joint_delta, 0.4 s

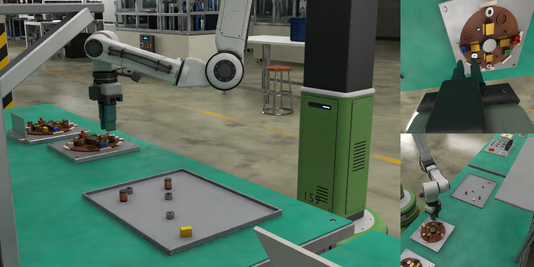R joints -40 10 80 106 -10 -107 -42, 610 -245 79, 1 0 -100, -1 -100 0, 19. Torso joints 602. Base. Camera 1264 1003 411, -60 -76 -25, -78 62 -1

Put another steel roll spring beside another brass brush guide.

R279592677549404500506507 B500500500
